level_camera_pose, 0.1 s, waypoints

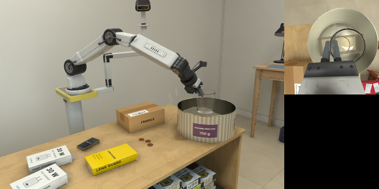R 249 293 960, 55 75 36, 61 -6 -79, 8. Camera 1339, -1 28 96, 100 5 0
R562573490555575536561494421008

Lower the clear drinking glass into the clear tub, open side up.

R562575490556574537560494421000
